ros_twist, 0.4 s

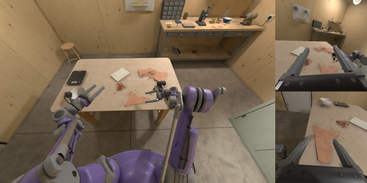R 478 -97 96, 10 88 -46, 100 -8 5, 80. L 410 240 344, 85 -52 -7, -47 -82 34, 80. Camera 30 -2 813, 59 -2 -81, -3 -100 0

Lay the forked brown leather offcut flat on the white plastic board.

right_twist: {linear: {x: 0.055, y: 0.067, z: -0.088}, angular: {x: -0.12, y: 0.11, z: 0.37}}
right_gripper: {position: 0.080}
left_twist: {linear: {x: 0.000, y: 0.000, z: 0.000}, angular: {x: 0.00, y: 0.00, z: 0.00}}
left_gripper: {position: 0.080}
